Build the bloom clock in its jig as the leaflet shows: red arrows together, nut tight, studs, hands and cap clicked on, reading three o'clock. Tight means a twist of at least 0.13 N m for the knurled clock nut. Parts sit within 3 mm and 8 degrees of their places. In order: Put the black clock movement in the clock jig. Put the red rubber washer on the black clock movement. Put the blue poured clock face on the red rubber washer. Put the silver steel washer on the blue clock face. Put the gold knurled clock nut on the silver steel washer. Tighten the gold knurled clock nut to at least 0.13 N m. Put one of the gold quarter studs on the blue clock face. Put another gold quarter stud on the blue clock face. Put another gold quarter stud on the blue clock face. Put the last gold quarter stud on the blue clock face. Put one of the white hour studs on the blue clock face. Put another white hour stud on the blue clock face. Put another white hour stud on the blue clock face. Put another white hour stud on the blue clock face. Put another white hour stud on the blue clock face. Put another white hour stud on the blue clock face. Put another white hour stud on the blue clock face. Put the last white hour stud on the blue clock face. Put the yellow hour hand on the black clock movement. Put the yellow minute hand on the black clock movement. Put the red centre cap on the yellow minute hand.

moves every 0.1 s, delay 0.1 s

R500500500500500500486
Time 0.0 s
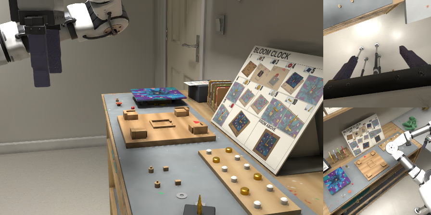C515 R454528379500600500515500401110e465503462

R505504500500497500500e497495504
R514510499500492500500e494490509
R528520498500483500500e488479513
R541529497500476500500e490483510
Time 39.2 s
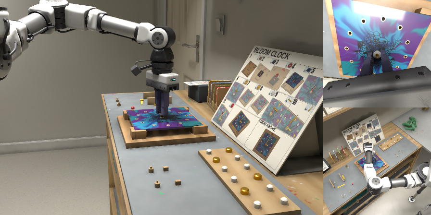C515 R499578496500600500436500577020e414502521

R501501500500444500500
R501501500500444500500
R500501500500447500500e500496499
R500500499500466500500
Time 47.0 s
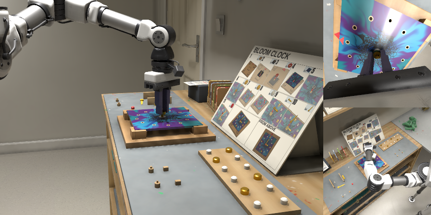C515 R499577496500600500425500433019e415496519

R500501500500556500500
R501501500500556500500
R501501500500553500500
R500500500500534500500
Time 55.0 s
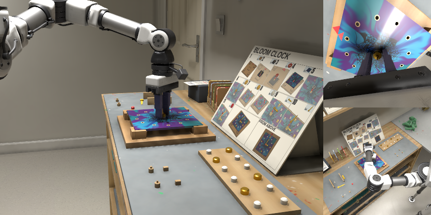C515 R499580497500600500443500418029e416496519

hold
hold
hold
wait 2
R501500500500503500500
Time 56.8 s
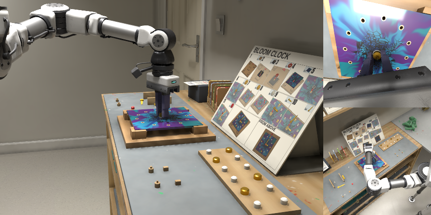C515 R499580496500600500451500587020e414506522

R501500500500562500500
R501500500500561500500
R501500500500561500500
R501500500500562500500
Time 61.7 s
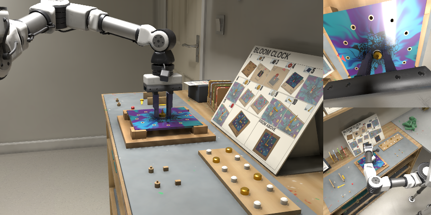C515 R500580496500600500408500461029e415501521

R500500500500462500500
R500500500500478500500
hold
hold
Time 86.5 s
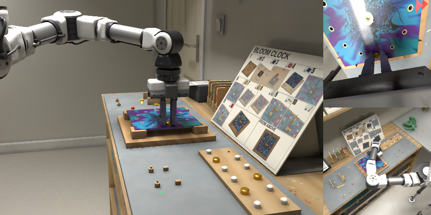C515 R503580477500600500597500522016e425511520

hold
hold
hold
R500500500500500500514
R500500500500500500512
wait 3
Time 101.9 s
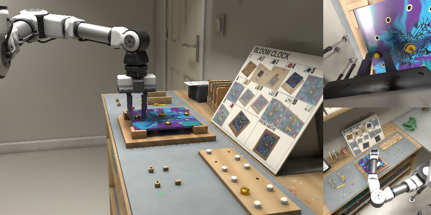C515 R480580492500600500598500522030e397510525

R500498500
R499492500
R502487496500500500508
R509485486
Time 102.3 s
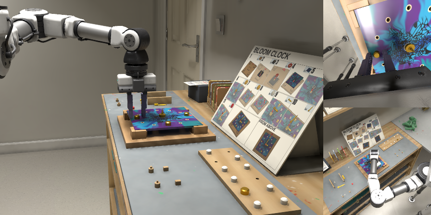C515 R480578492500600500598500522028e396509525

R518489473
R525497460
R530503452
R532506447
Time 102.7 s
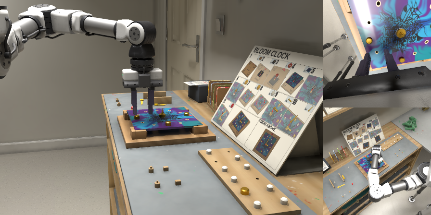C515 R486574482500600500598500522036e407507524

R533506446
R534505445
R534505446
R534505446
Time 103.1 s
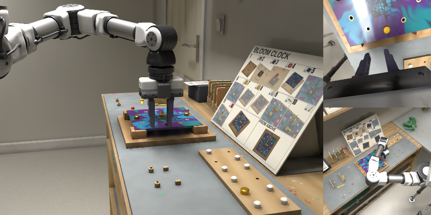C515 R500576460500600500598500522036e432507517

R534505446
R534505445
R534506445
R534505445
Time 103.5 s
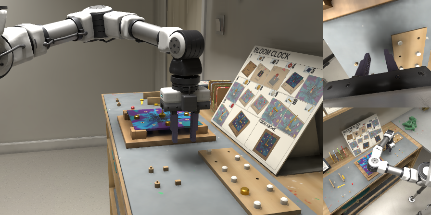C515 R514579437499600500598501522036e455508503

R534505446
R534505446
R532505449
R528504454
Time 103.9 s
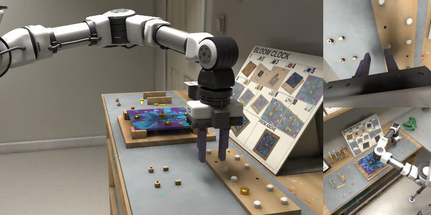C515 R528581414499600500598501522036e472511484

R524504462
R519503471
R513502481
hold
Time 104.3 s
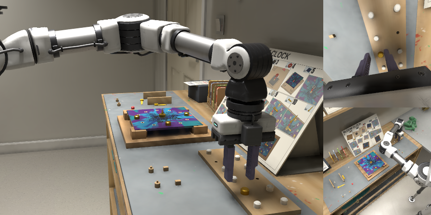C515 R538583397499600500598501522036e481514466

R502500499
hold
R500500500
R500503500500500499492
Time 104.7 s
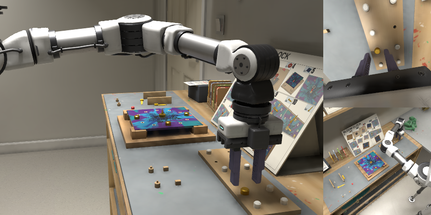C515 R540583395500600500598500522036e482515464

R500508500
R500511501
R501512501
R501509500
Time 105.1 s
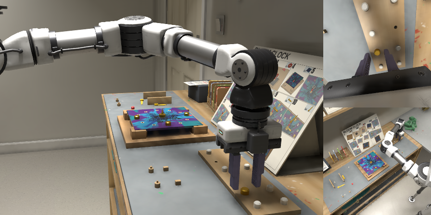C515 R540586395501600500598499522035e482516464

R500505500
R500502500500500500473
hold
hold
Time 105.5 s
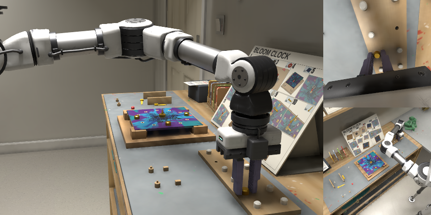C515 R540588396501600500598499522017e483517464

hold
R500497500
R500492500
R498486505
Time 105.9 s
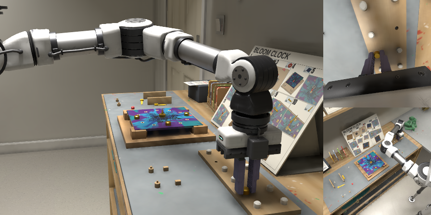C515 R540587396500600500598500522016e483517464

R494482516
R489482530
R483487545
R479491555
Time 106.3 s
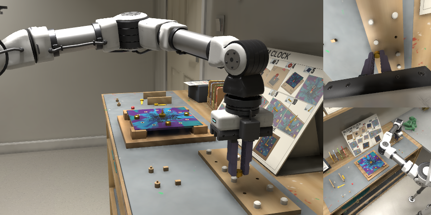C515 R537581404501600500598499522016e480513471

R477492560
R477492562
R477492563e461497546
R477492563
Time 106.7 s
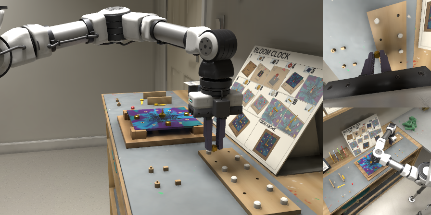C515 R527577429501600500598499522016e467509491

R477492562
R477492562
R477492562
R477492562500500501500
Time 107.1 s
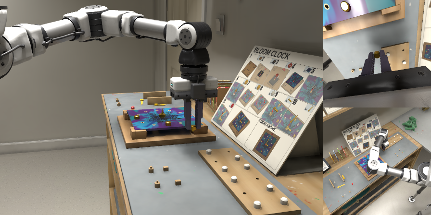C515 R518574455501600500598499522016e448508508

R477492562
R477492562
R477492562
R477494562
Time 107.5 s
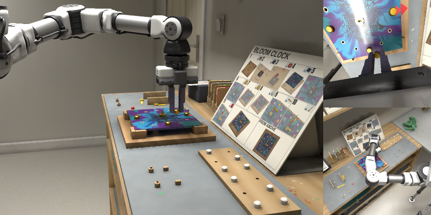C515 R508570481501600499598500521016e429507518

R477498562
R478505559
R481514552
R485519540
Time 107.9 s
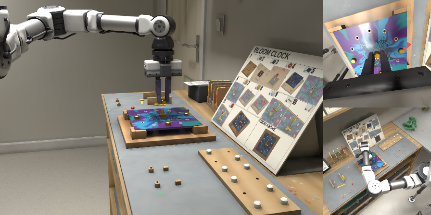C515 R499571506501600499598500522016e412508523

R490518526
R495511515
R498505506
hold
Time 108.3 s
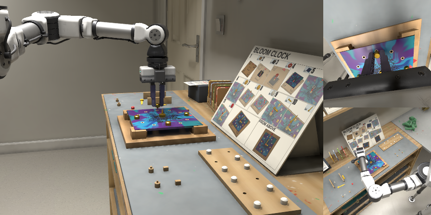C515 R495577516500600500598500521016e406512525

hold
R500500500
R500502500
R500503500
R500504500
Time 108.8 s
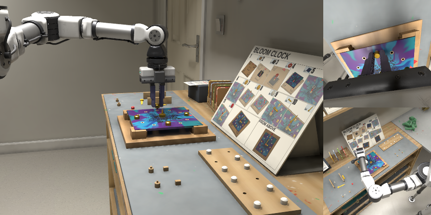C515 R495578516500600500598500522016e405512525

R500505500
R500506500
R500506500
R500506500
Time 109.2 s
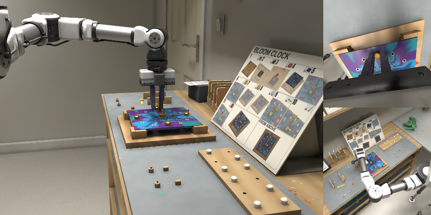C515 R495580516500600500598500522016e406513525

R500506500
R500501500
hold
hold
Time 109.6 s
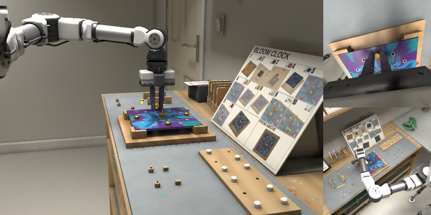C515 R495580516500600500598500522016e406513525

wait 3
R501501500500500500515
R501501500500500500511
hold
hold
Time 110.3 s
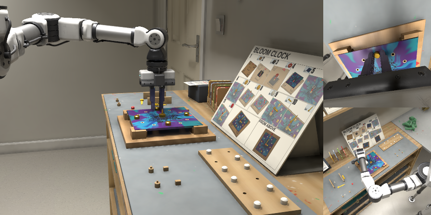C515 R495580516500600500598500521024e406513525

hold
R499496500
R500490500500500500505
R503484493
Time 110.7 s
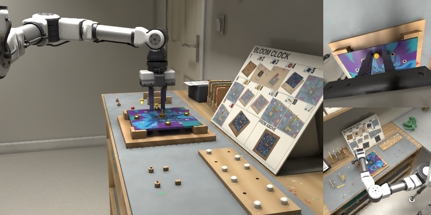C515 R495580516500600500598500522027e406513525

R508480482
R516482466
R524488451
R528497442
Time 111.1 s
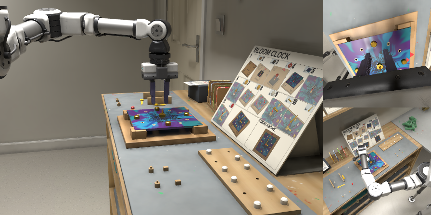C515 R498572509500600500598500522032e409509524

R529504438
R529510438
R529513439
R529515439
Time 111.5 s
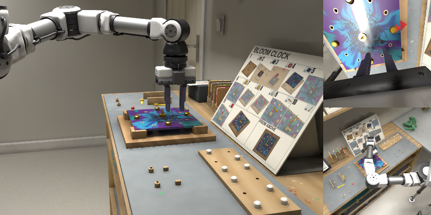C515 R510573484500600500598500522032e428508519

R529516439
R528515441
R527514445
R522511455
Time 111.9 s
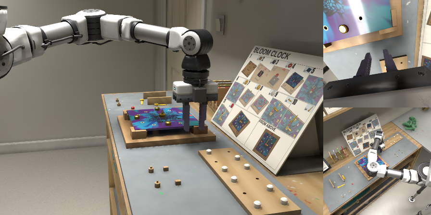C515 R522580459500600500598500522032e448511509

R515508469
R508504483
hold
hold
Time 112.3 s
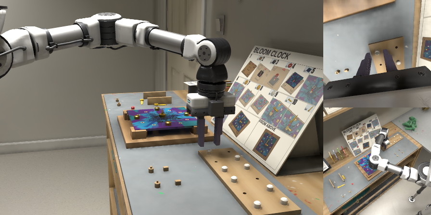C515 R529583444500600500598500522032e459513500

hold
hold
R500505500500500500493
R499510500
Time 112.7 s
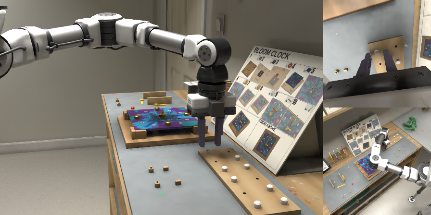C515 R529583444500600500598500522032e459513500

R499512500
R500511500
R500507500
R500503500500500500476
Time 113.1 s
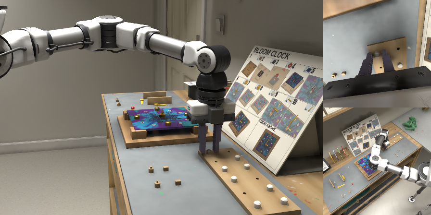C515 R529588444500600500598500522025e459515500

hold
hold
hold
R500499500
R500494500
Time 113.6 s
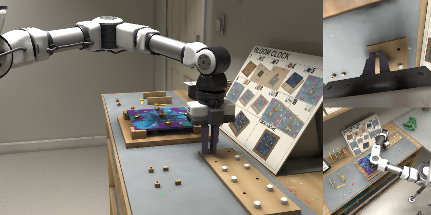C515 R529588444500600500598500522012e460516500

R499488501
R496483508
R492481518
R487482533
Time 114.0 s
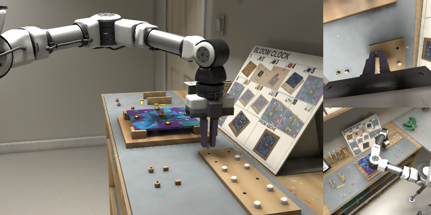C515 R528583446500600500598500522012e458513501

R481485545
R477488552
R477490553
R479494548
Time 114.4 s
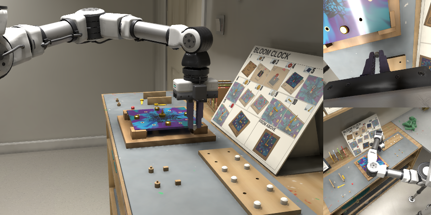C515 R520577465500600500598500522012e445510511

R482499541
R488502530
R493504519
R497503508
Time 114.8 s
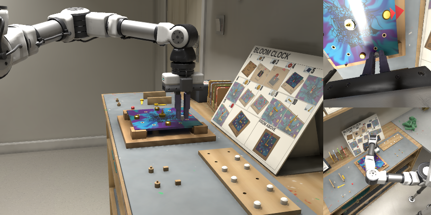C515 R513576480500600500598500522012e432509517

R499502502
hold
R500500500
hold
R500501500
R500503500
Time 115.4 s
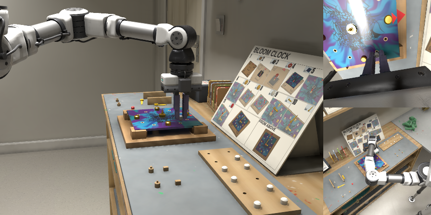C515 R513577482500600500598500522012e431509518

R500505500
R500506500
R500506500
R500506500
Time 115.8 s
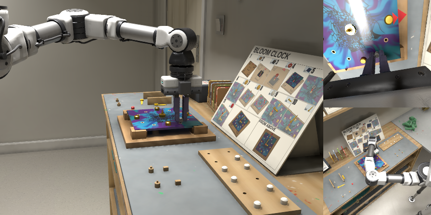C515 R513579482500600500598500522012e431510518

R500506500
R500505500
R500500500
hold
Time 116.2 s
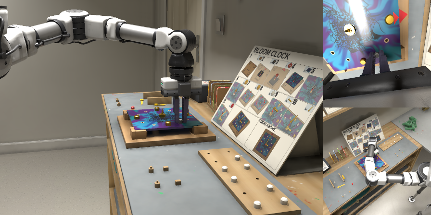C515 R513580482500600500598500522012e431511518

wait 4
R500500500500500500514
R500500500500500500512
hold
hold
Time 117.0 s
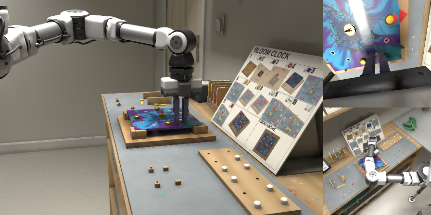C515 R513580482500600500598500522012e431511518

hold
hold
hold
R500496500
R500491500500500500508
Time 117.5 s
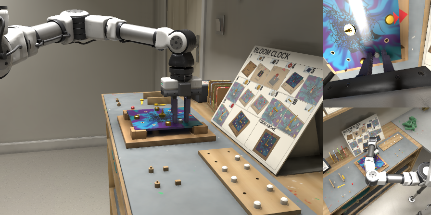C515 R513580482500600500598500522024e431511518

R505487494
R511487484
R520494471
R527503461
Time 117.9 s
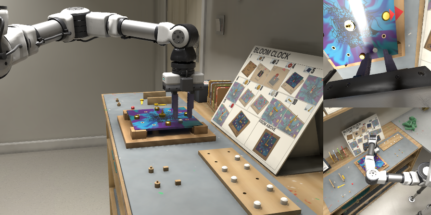C515 R515575479500600500598500522032e433509517

R532510453
R534511451
R535511450
R535510450
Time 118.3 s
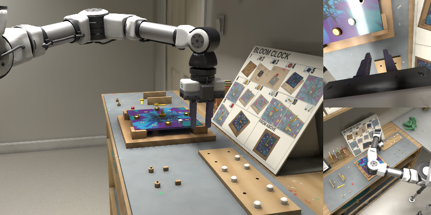C515 R527578461499600500598501522032e451510507

R532510453
R529509457500500499500
R523506467
R516504478
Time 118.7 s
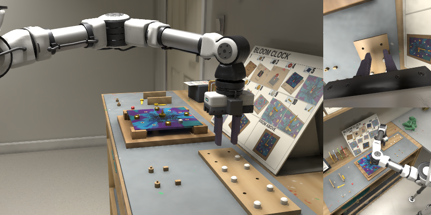C515 R541582441499600500598500522032e467514492

R508502489
R503501496
hold
hold
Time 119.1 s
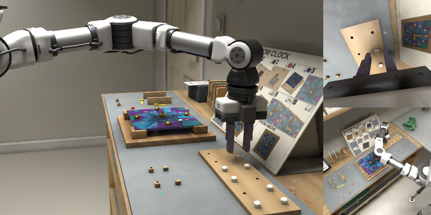C515 R545583435500600500598500522032e471515486

R500506501500500500493
R500511501
R500512500
R500509500
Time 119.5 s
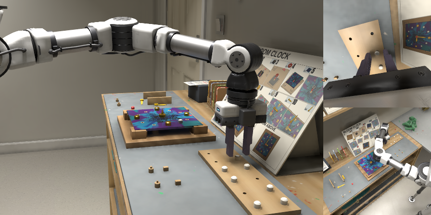C515 R545586435500600500598500522032e471516486

R500506500
R500503500500500500476
R500501500
hold
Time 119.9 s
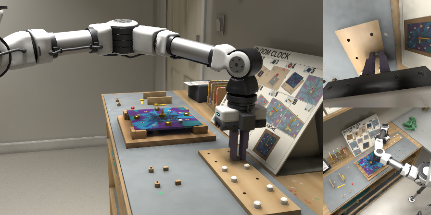C515 R545588435500600500598500522012e472518486

hold
R500499500
R500494500
R498488501
R492483506
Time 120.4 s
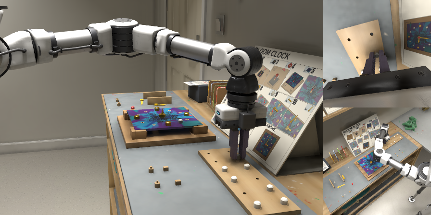C515 R545587435500600500598500522012e472517486

R484482514
R472485524
R461489531
R455490536
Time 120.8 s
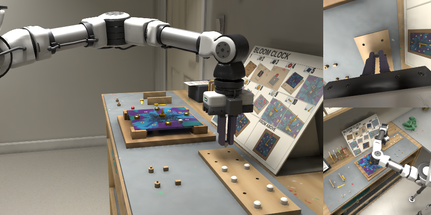C515 R536580442501600500598499522012e466513493

R453491537
R453491538
R453491538
R453491539
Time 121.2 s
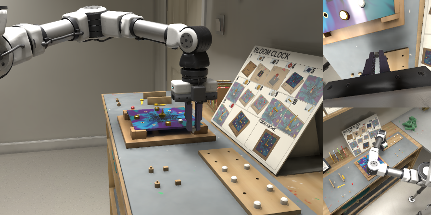C515 R517576458501600500598499522012e447508509

R453492538
R456497535
R462504531
R474509522
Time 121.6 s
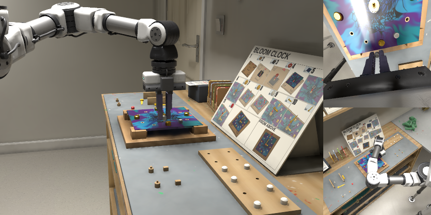C515 R499574473501600500598499522012e425505519

R486510512
R494507504
hold
hold
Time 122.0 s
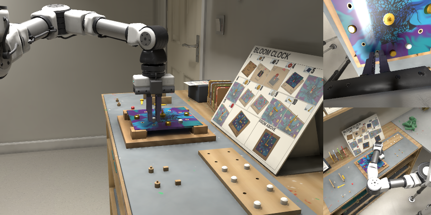C515 R493577477500600500598500522012e416507522

hold
R501501500
R501502501
R501504501
R500505500
